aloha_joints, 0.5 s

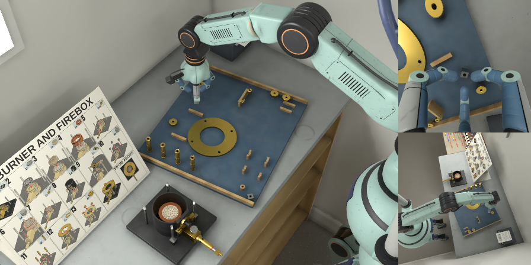R joints -3 55 62 -1 57 51, 644 37 40, 1 0 -100, 67 -74 1, 27, tips 0 -22 133, 18 11 133, -19 11 132. Torso joints 308. Base. Camera -48 901 1229, 39 -49 -78, -79 -61 0
[-0.057, 0.964, 1.086, -0.011, 0.990, 0.896, 0.19, 0.000, -0.022, 0.133, 0.018, 0.011, 0.133, -0.019, 0.011, 0.132, 0.308, 0.000, 0.000, 0.000]

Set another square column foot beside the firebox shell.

[-0.056, 1.007, 1.083, -0.011, 0.948, 0.903, 0.19, 0.000, -0.022, 0.132, 0.018, 0.011, 0.132, -0.019, 0.011, 0.133, 0.308, 0.000, 0.000, 0.000]
